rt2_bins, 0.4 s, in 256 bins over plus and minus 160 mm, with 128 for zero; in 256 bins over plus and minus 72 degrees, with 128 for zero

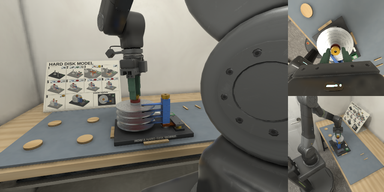R 453 41 145, 0 -3 -100, 80 -60 2, 37. Base. Camera -23 175 261, 92 -32 -24, -34 -94 -3

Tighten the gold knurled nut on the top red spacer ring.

0 128 128 128 128 128 208 169 128 128 128
